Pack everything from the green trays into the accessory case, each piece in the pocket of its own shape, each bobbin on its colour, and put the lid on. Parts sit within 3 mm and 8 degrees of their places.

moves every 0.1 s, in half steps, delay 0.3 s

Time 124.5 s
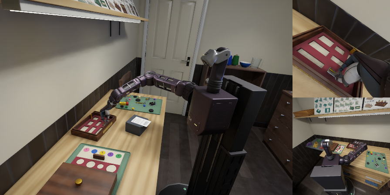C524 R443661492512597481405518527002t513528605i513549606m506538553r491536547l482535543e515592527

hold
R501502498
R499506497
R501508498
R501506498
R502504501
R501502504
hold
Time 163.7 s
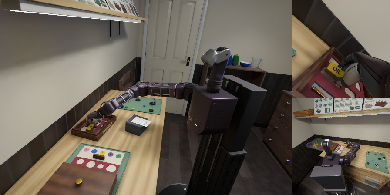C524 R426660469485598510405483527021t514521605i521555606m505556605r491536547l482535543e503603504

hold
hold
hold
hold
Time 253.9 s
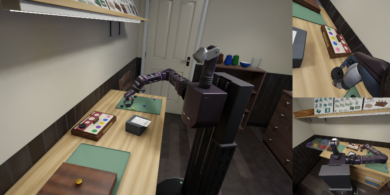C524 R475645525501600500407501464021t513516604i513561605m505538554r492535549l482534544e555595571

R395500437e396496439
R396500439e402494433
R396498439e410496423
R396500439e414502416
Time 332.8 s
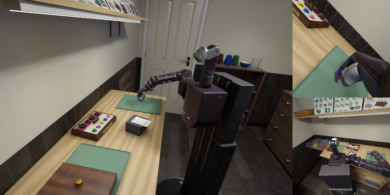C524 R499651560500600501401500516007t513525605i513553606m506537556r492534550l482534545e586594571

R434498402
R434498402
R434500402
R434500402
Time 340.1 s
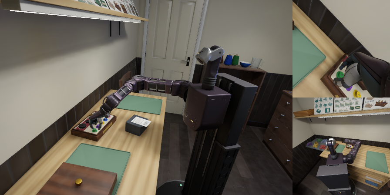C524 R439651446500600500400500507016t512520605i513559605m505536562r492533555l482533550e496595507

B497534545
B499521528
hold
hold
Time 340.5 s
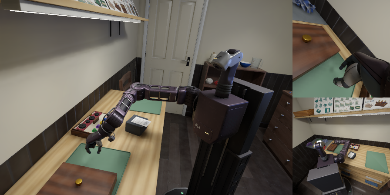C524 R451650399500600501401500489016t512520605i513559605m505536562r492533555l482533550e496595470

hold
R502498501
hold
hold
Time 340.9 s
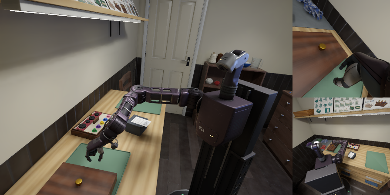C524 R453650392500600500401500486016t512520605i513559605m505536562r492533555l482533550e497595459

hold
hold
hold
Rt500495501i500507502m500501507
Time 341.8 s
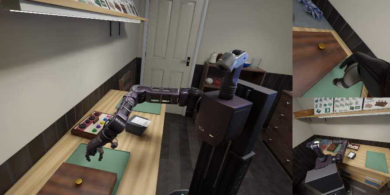C524 R453650392500600500401500486024t512515606i513567607m505536570r492533555l482533550e497595460

Ri503503499m502513500
hold
hold
R498490482500498500500
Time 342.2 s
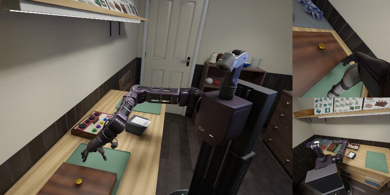C524 R453650392500600500401500486081t512491604i518586605m505585606r492533555l482533550e497595460

R491482463500494500500t500505501i500494501m500494500
R480480434500484500500t500511501i500485501m500488500
R473486417500476500500t500514501
R470492408500474500500t500513500i500489500m500489500
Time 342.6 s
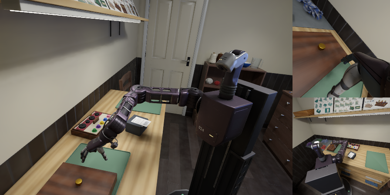C524 R453650391500600500401500485081t512490603i520589604m506590606r492533555l482533550e497595459

R471496410499478502500t500511500i500489500m500488500
R478498429499484502500t500512500i500490500m500488500
R486498453499490502500t500506500i500495500m500490500
R495500477t500505500i500497500
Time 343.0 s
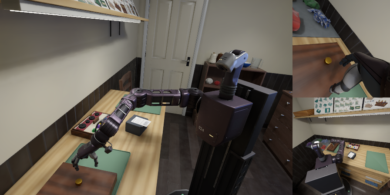C524 R448647376501600500404501472060t512503605i520574605m506578606r492533555l482533550e497595445

R499504491499498502500t501500500m500499500
Rt500505499i500495499m500498499r500501499l501500499
R503502499t500501500i500499500r500501500l501500500
Rt500505499i500497499m500496499r500501499l500500499
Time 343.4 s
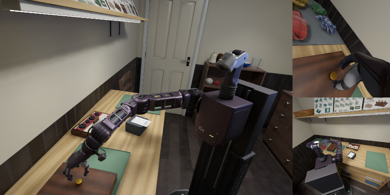C524 R444647366501600501406501465040t512513605i520565605m505565606r492533555l482533550e500597433

Rt500499500i500502500m500500501r500500501l500500501
Ri500501500
hold
Rm500501500
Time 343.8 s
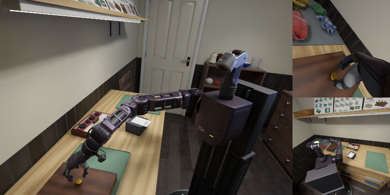C524 R444648365500600500407500464033t513516604i520562605m505562605r492534555l482533549e500597432

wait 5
R504518501
R506536502t500505500i500496500m500495499
R506544502
R504540499i500496500m500495500
R503524499t500503500i500499500m500498500
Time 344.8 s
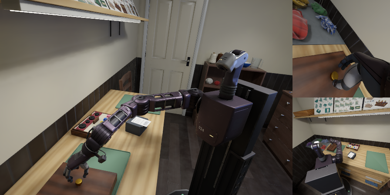C524 R444650366500600500407500464036t513515604i520563605m505564606r492534556l482533550e500598432

Rt500501500i500499500
Rt500505499i500497499m500498499r500500499l500500499
Rt501512497i499494499m500494498r500500497l500500498
Rt501517495i499491498m499492497l501500498
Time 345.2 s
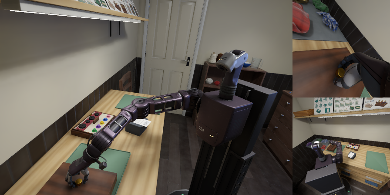C524 R444657366500600500407500464026t513520604i520559605m505558605r492534556l482533550e501602432

Rt501515496l501500498
Rt501514496m500493498r500500498l501500498
R502494501t501514496r500500498
R502474501500504500500t501515496i499493498m500493498r500500498l500500498e498480499
R502450501500510500500r500500498l500500498e499468504
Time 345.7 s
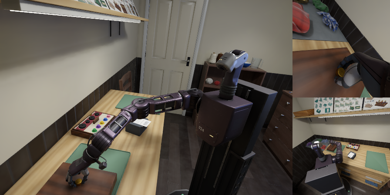C524 R444657366500600500407500464019t513524603i520555604m505556604r492534553l483533548e501602432

R503422510497522501500m499492498r499500498e494452506
R502410524497532501500
R498418544497538501500i499492498m500492497r500501498l500501498
R495444564497540501500
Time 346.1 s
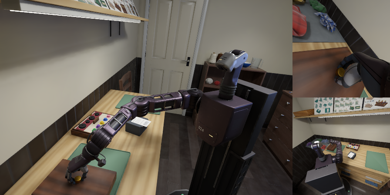C524 R444652366500600500405500469018t513524604i520555604m505556604r492534550l483533545e500599432

R491464582497540501500e488472555
R491478594500540500500e492460561
R492488605500540500500r499501499l500501500e496448562
R490494611498540499500e500446563
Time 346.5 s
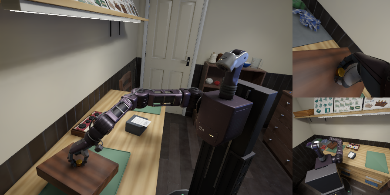C524 R443638376499600498400499494018t513524604i520555605m505555605r492535548l482534544e499591438

R489496614498540499500e503458566
R488496616498540499500e503470565
R490496617499540502500e505476561
R491496615499540502500e507484561
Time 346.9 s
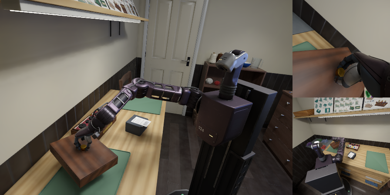C524 R441637396498600497402499521018t513524604i520555605m505555605r491535548l482534543e498582450

R491496615500540500500e507494559
R489496614498540499500e509500560
R489496614498538499500e510504558
R489496613499538502500e511504554
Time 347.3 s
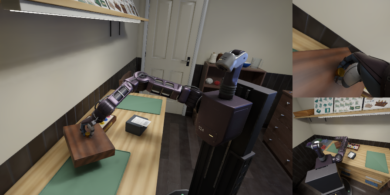C524 R438637419496600496412498547018t513524604i520555605m505555605r491535547l482535543e499577463

R489496613499540502500e510510550
R489494613499540502500e512508546
R489496614497540501500e512504540
R489496613497538501500e512498534
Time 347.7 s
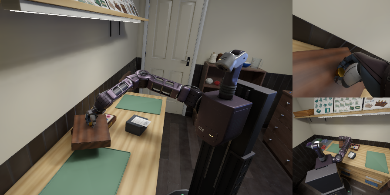C524 R435637442495600496427499568018t513524604i520555605m505555605r491535547l482535543e501577475

R489496606499540502500e509504524
R491498601499540502500e504502514
R493504589500538500500
R494504574499532502500
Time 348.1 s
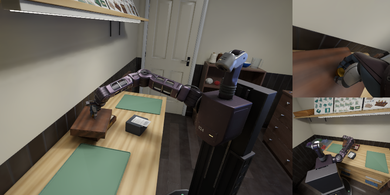C524 R432637465494600495448501585018t513524604i520555605m505555605r491535547l482535543e503578484

R497512554500522500500
R499516535499514502500
R501514517500508500500
R503506505
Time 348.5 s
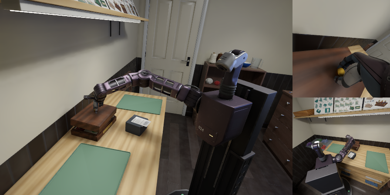C524 R430638482492600496470501595018t513524604i520555605m505555605r491535547l482535543e504580486

R504500499
R505498497
hold
hold
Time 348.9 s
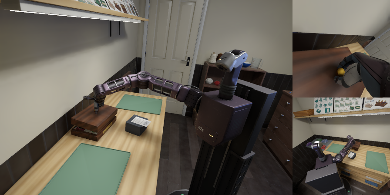C524 R430641485493600496475502597018t513524604i520555605m505555605r491535547l482535543e503582485

R503496499
hold
hold
hold
hold
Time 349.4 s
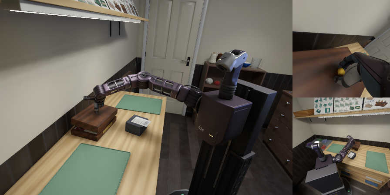C524 R430642485492600497475501597018t513524604i520555605m505555605r491535547l482535543e503582485

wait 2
R504502499497498501500
R504508499493498502500
R504512499
R503510499
R503506499
R501500496
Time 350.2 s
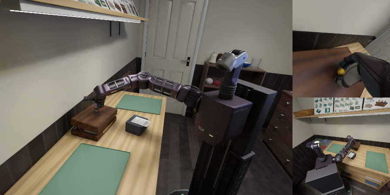C524 R430643485492600495474503597018t513524604i520555605m505555605r491535547l482535543e503583486

R497498495
R496498494
R495500496501500498500
R497502495501500496500
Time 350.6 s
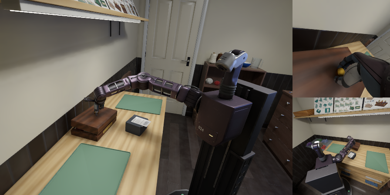C524 R430645485492599494474504596018t513524604i520555605m505555605r491535547l482535543e503584486

R499504497502500494500
R499506497504500495500
R499506497504500495500
R501506498502500494500
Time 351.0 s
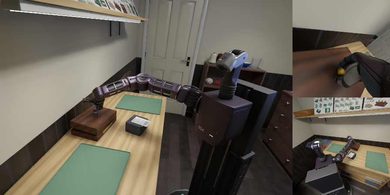C524 R428646484493600494474504597018t513524604i520555605m505555605r491535547l482535543e502585483

R503504499501500496500
R503502499503500497500
R504500499
hold
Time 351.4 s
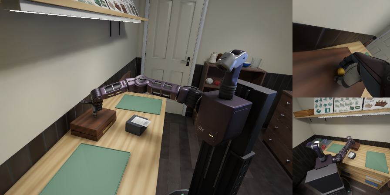C524 R428648484498600495474504597018t513524604i520555605m505555605r491535547l482535543e500587479

hold
hold
hold
R504496499
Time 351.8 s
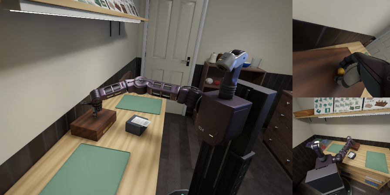C524 R428649484499600497474503597018t513524604i520555605m505555605r491535547l482535543e500588478

hold
R504498499t500512497i499495499m500495498
Rt500504499i500498499m500498499
Rt500499500i500501500m500501500
Rt500497500i500503500m500503500
Rt500495500i500505500m500505500
Rt500493500i500507500m500507500r500500501l500500501
Rt500495500i500507500m500507500r500499505l500499505
Ri500504501m500504501r500500504
R504496501r500499502l500499502
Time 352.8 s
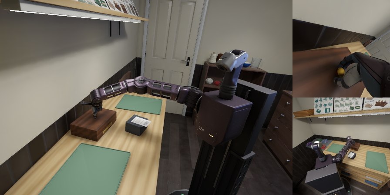C524 R428649484499600497474503597026t513520604i520559605m505558604r491535548l482535543e500588478

R504480501i500501501r500498503l500500501
R504458501i500499500r500498503l500500501
R503430499m500499500r500500504e503460499
R503412499r500500501l501500501e505442491
